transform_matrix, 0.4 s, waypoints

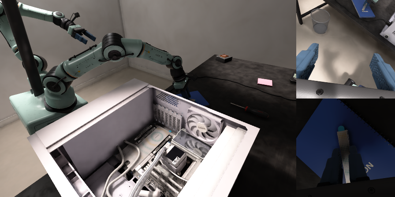R 409 -590 41, 20 -29 -94, -96 -26 -13, 17. L 251 45 314, 35 -74 -57, -86 -50 12, 94. Camera -254 -956 570, 57 58 -58, 68 -73 -8
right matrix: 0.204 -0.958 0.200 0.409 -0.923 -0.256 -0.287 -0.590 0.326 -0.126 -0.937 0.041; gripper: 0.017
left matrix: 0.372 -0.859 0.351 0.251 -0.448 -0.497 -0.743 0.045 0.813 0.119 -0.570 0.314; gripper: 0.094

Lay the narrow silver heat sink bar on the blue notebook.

right matrix: 0.203 -0.959 0.198 0.409 -0.924 -0.255 -0.285 -0.590 0.324 -0.125 -0.938 0.039; gripper: 0.034
left matrix: 0.372 -0.859 0.350 0.251 -0.448 -0.497 -0.743 0.045 0.813 0.120 -0.570 0.314
